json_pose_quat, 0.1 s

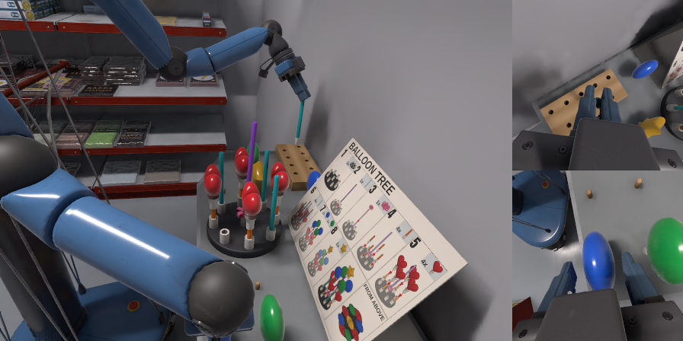R 553 -252 109, -14 41 -90, 95 32 0, 63. L 644 449 293, 59 -23 -77, -37 -93 -1, 10. Base. Camera 644 -562 622, -12 84 -53, 98 17 6
{"right": {"position": [0.553, -0.252, 0.109], "rotation": [0.178, -0.569, -0.792, -0.128], "gripper": 0.063}, "left": {"position": [0.644, 0.449, 0.293], "rotation": [0.062, 0.923, -0.180, 0.334], "gripper": 0.010}, "base": [0.000, 0.000, 0.000]}

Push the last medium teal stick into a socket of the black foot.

{"right": {"position": [0.552, -0.246, 0.088], "rotation": [0.176, -0.568, -0.794, -0.125]}, "left": {"position": [0.628, 0.402, 0.313], "rotation": [0.069, 0.922, -0.187, 0.333], "gripper": 0.000}}
